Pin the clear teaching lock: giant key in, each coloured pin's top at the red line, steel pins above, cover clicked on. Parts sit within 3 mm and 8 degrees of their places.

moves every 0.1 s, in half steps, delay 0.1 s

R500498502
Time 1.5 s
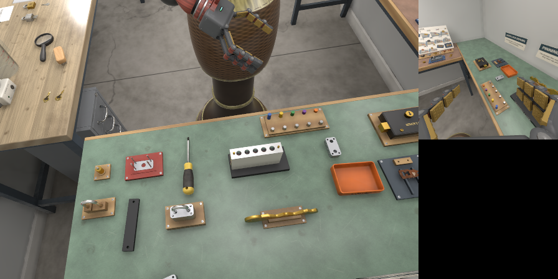C560 R527618385581549469465499406132e491490446

B503497500
R502496502 B511489500
B521479500
B526473501
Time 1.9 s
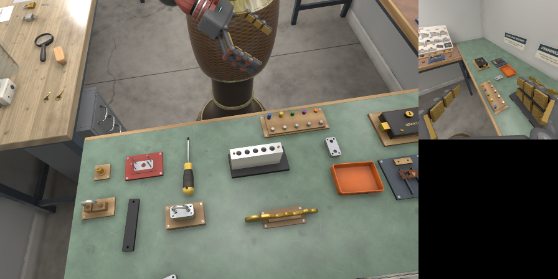C560 R526618383581549468464499407132e490490444

B526474501
B519481500
B509491500
hold
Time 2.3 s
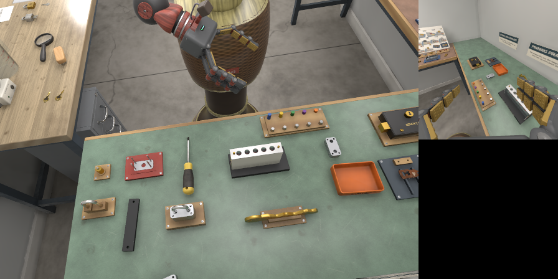C560 R515619369582549469465500406132e481490432

hold
hold
hold
hold
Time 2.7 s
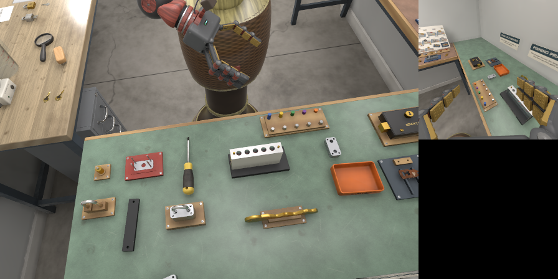C560 R518618372581549469465499406132e481490433

hold
hold
hold
hold
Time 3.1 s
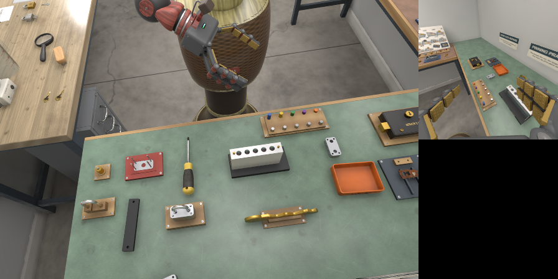C560 R517618371581549469465499406132e481490432

hold
R500508482500494502460
R497522463501486504460
R495536442502480509460
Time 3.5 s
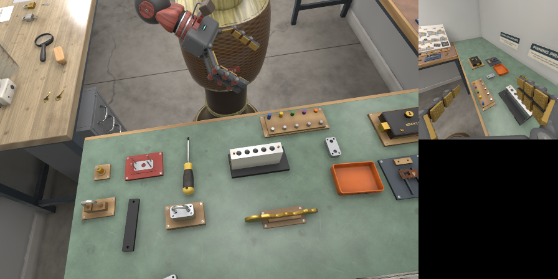C560 R517620369582550471468499405132e481490430

R494542425502476511500
R495546420500472512500
R495546422500472512500
R495546424500474512460
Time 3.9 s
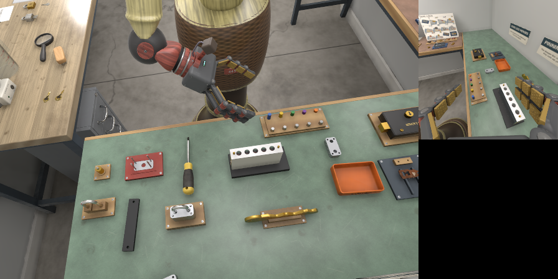C560 R516630353582556489487499401122e479499413

R494542425500476512460
R497538434500480510460
R497532444500482508460
R499522461499488506460
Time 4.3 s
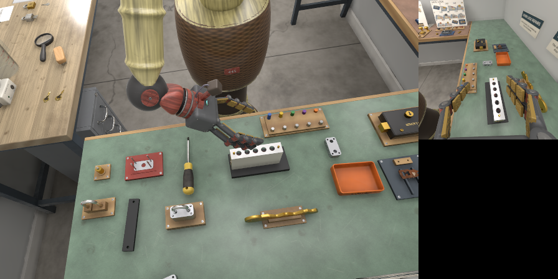C560 R514639337578562505506500400089e479511397

R499514475497492504500
R500504492
R500498500500500502500
R502496502
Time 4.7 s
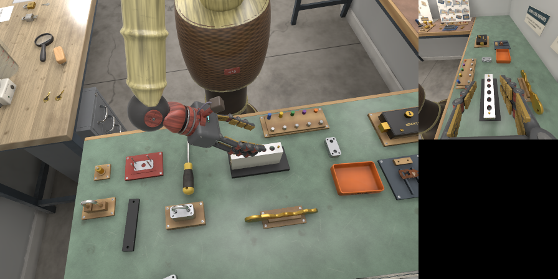C560 R514642332576564509512500401056e479517391

hold
hold
hold
R502494502
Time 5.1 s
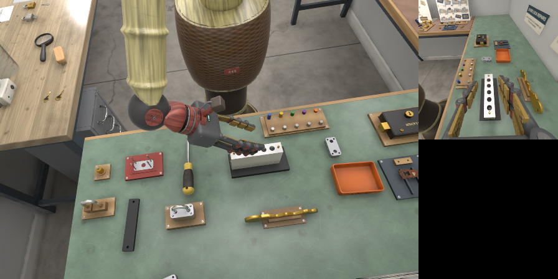C560 R514642332576564509511500401052e480517391

hold
hold
hold
hold
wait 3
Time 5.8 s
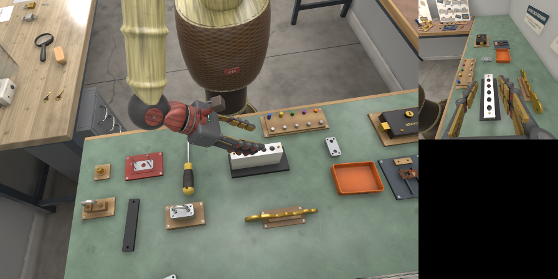C560 R514642332576564509511500401052e480517391

R506522503
R509550504
R511568504498502500500
R512568502
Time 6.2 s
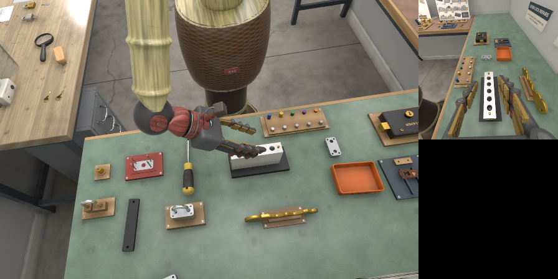C560 R515649332576564509511500401052e479520389

R511564504
R513560505
R511548504
R509536504
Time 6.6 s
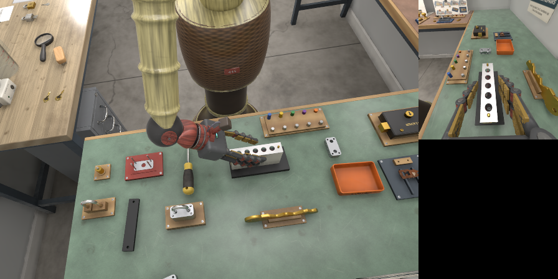C560 R518663332576564508511500401052e479529383

R507518504
hold
hold
R500496502500500502468
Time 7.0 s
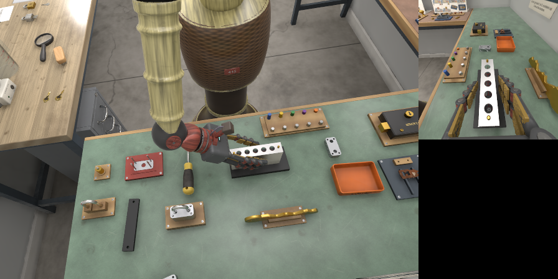C560 R519667332576564507510499401052e479533381

hold
hold
hold
hold
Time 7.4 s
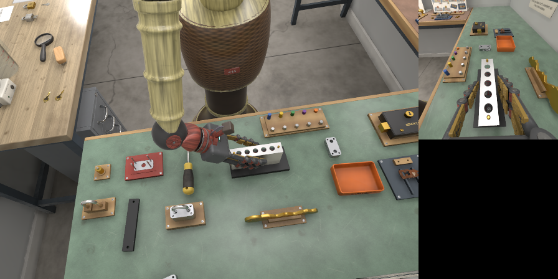C560 R518667332576565507510499401045e479533381

hold
hold
R502496502
hold
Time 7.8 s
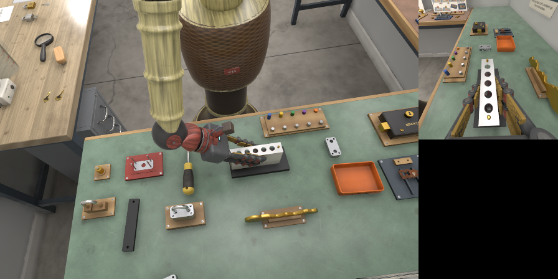C560 R518667332576565507510499401032e479533381

hold
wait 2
R501484504500502500500
R503474507500504500500
R507472516500514500500
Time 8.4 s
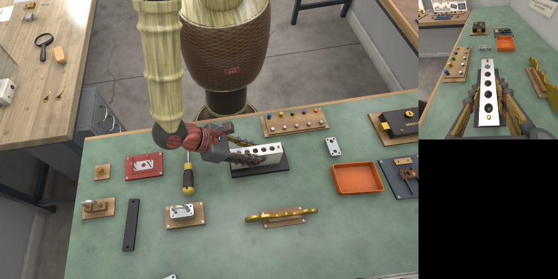C560 R519667332576565507510500400032e479532381

R508474524498524498500
R508482534499534496500
R505476536501536496500
R506476534502536498500
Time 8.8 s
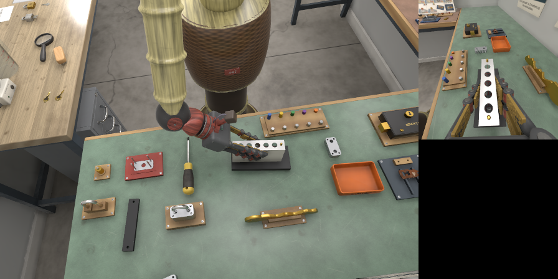C560 R521665337576565493493498400032e480526387

R506482530502532498500
R508492524500524498500
R505496517500516498500
R500500508
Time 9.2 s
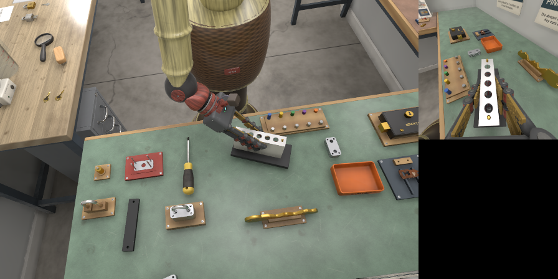C560 R522664343572565475469499405032e481520393

R496508507
R497502504499500496500
R497494504
hold
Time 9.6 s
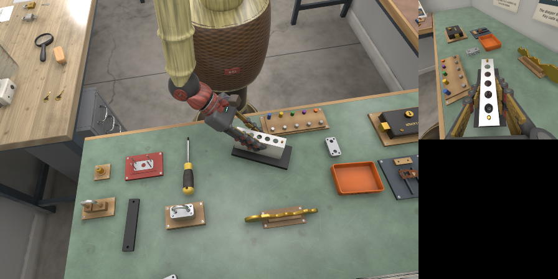C560 R522667344571565474466500406032e481522393

hold
R501496504500500500514
hold
hold
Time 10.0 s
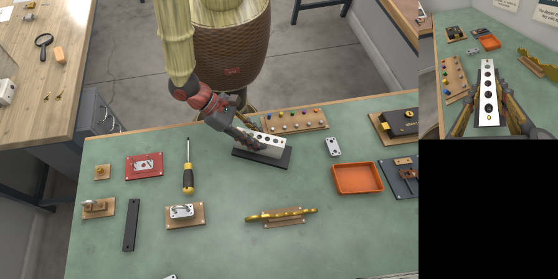C560 R522667344571565473466499406032e481522393

hold
hold
R500502502
hold
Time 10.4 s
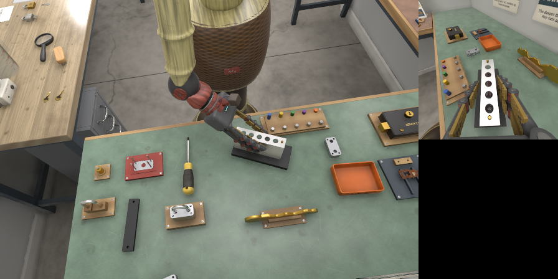C560 R523667344571565473466499406046e481522393

hold
hold
hold
hold
R497470504
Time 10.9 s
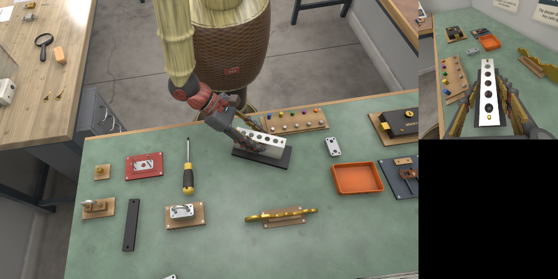C560 R522667344571565473466499406046e481522392

R491440504
R485412505
R482406500500498500478
R476432465500490500500
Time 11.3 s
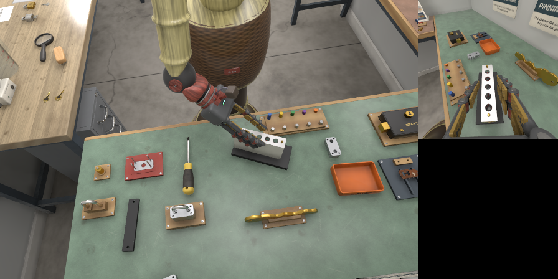C560 R520657344571565473465499406046e481514399

R471474427502482502500
R466508402502478502500
R466518395499478504500
R466520402499478504500
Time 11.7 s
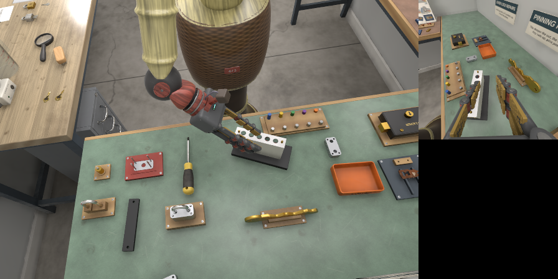C560 R515649331573566482476500403037e480514396

R468518406499478504500
R469518406499480504500
R470518404497480506500
R470520402497480506500
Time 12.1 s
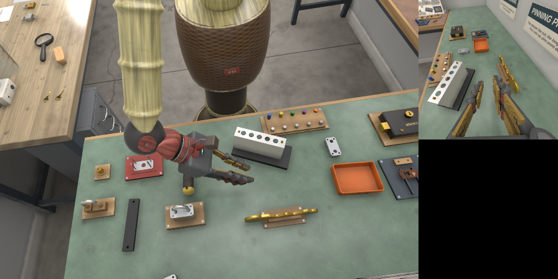C560 R507654310573568495493500400024e476529382

R476526404499480504500
R502542425499484504500
R530556453498490502500
R548556483498496502500
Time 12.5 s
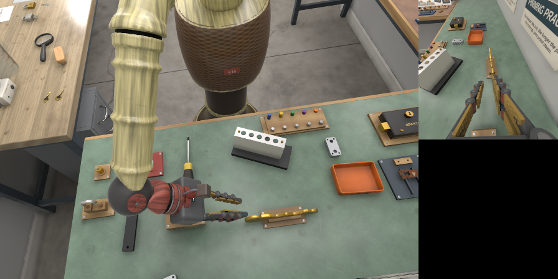C560 R502661290571571506508500400024e476551370

R553546502
R545534509
R531526506
R516514503
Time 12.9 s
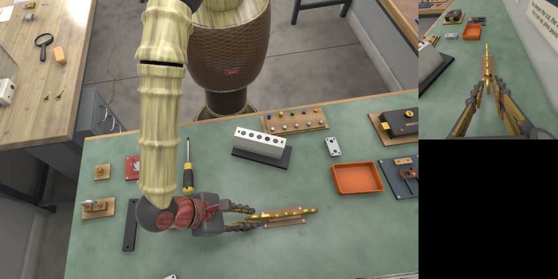C560 R512672287570571507510500401024e481560366

R506504503
hold
R501494504500500500476
hold
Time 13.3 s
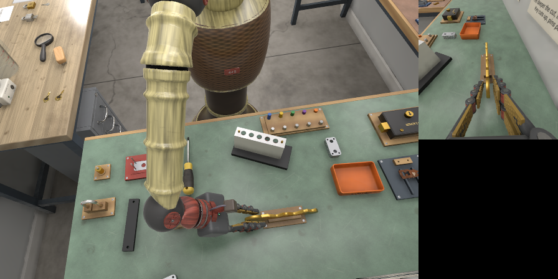C560 R514674287570571507510500400024e482561366

hold
hold
hold
hold
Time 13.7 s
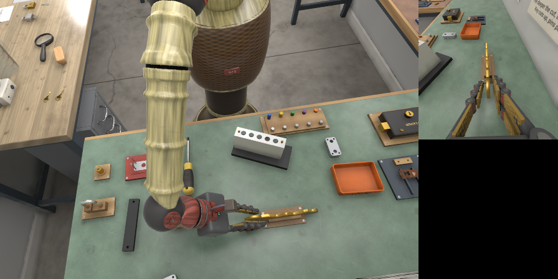C560 R514674288570571507510500400023e482561366

hold
hold
hold
hold
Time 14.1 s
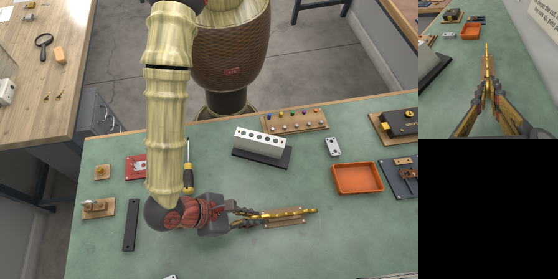C560 R514674288570571507510500400008e482561366

hold
hold
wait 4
R501474504
R501450504
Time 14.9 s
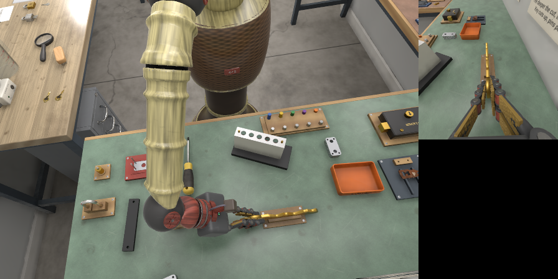C560 R514674288570571507510500400007e482561366

R502418502
R501402504
R496394507
R488398518
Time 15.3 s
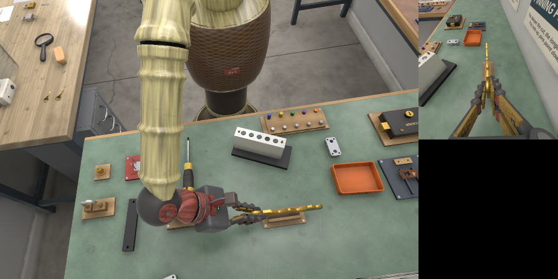C560 R514661288569572506510500400007e482550369

R472418541500506498500
R457442565500512498500
R445466583501514496500
R440484586500512498500
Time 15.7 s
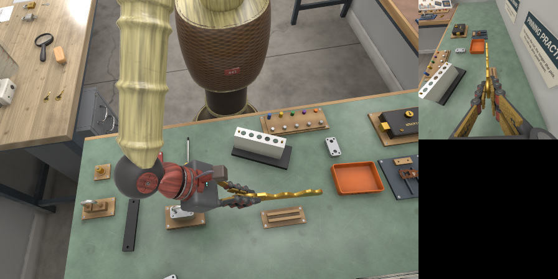C560 R508644296570572503505499400007e480532378

R440494586500512498500
R443496585500512498500
R442496586502512498500
R442496586502512500500
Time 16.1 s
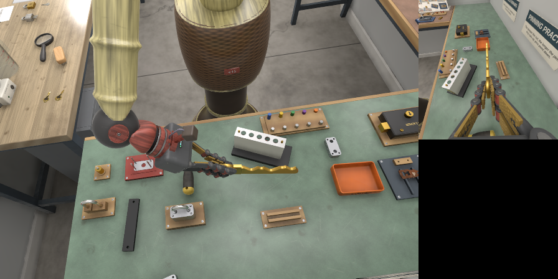C560 R495643314570571495494498400007e473521390

R442494586500512500500
R442496588500512498500
R440496588500512498500
R440496586502512498500
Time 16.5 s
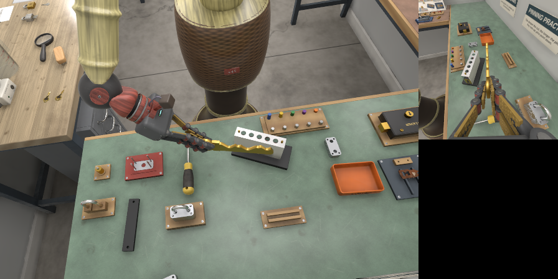C560 R482642332569571488484499401007e466513401

R440496586502512500500
R442498586500514500500
R442498586500514498500
R445506585500512498500
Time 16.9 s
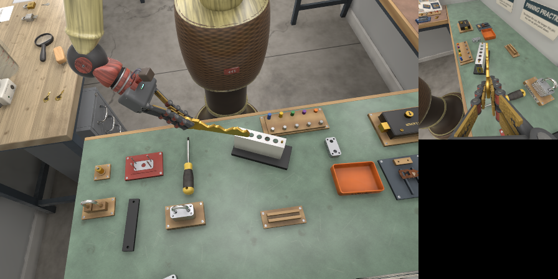C560 R469643350567572481474499403007e459508413

R453532572500510500500
R468560557500508500500
R492582531502504498500
R509588508
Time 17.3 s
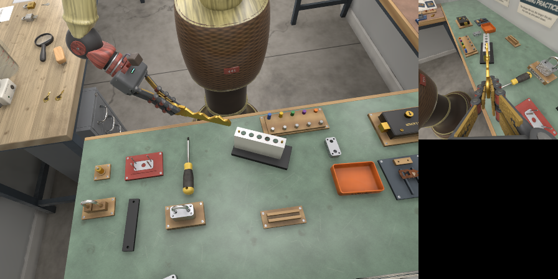C560 R459650366565571475466498406007e450509420

R515580499500500500500
R512562500
R507544504
R503530505
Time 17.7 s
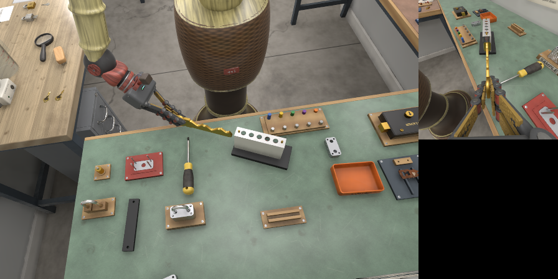C560 R461667366565572476466500406007e444521413

R502514502
hold
hold
hold
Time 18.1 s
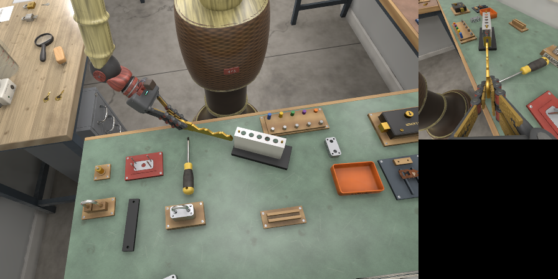C560 R461672366565572476466499406007e443525411

R502496502498500498500
Re486500489
hold
R500494502
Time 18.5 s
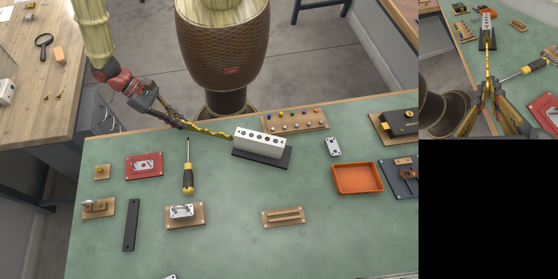C560 R461672366565571475466499406007e442525410

hold
hold
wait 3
R506498501
R513498498
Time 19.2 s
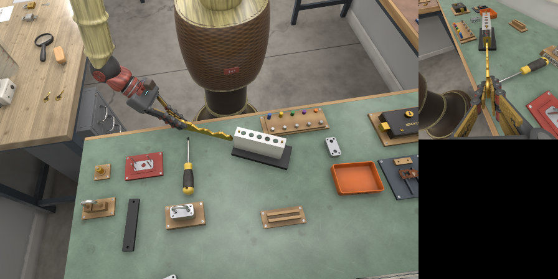C560 R461672366565571475466499406007e442525410

R515498499
R511496498
R508494500
R508494500
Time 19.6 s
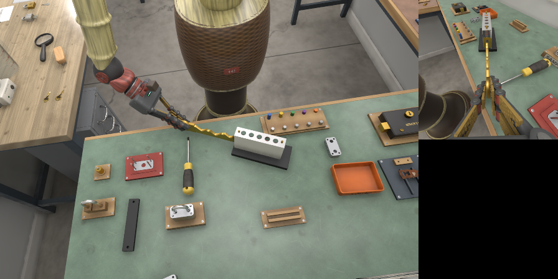C560 R463673365565571475466499406007e443525409

hold
R508496502
hold
hold
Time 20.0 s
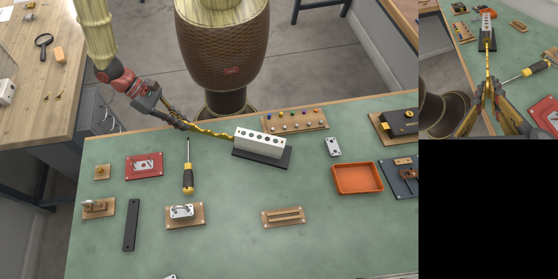C560 R464672365565572475466499406007e444525409

R499496504
R493496507
R491496506
hold
hold
